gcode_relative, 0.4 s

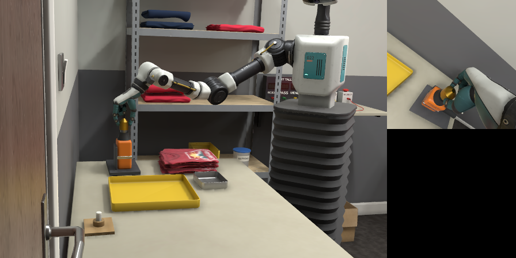R 556 -616 198, 4 4 -100, 69 -72 0, 17, tips 16 24 124, 15 68 125, 7 44 63, -10 41 57, -21 40 52. Base. Camera 1970 397 539, -88 -44 -20, -46 89 4

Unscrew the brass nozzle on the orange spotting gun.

G91 G1 X0.7 Y1.6 Z0.1 A-13.0 B11.9 C37.1 S1.9
M100 (ring) -0.9 0.7 -0.5
M100 (little) -0.4 0.9 -0.8
